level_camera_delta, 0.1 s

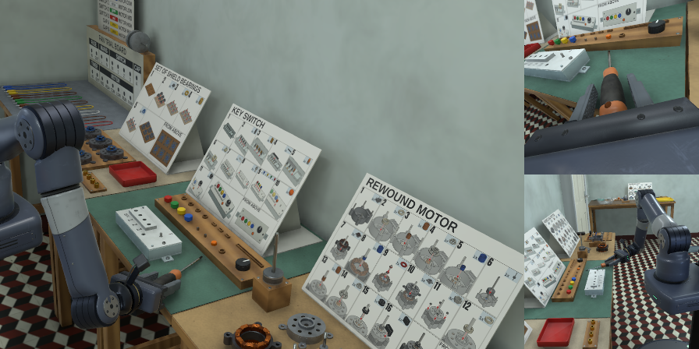R -159 727 1100, 44 26 86, 89 0 -46, 50. Base. Camera 747, 3 38 92, 100 -8 0

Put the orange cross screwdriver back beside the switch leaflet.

R500498500477500512500 B500500500
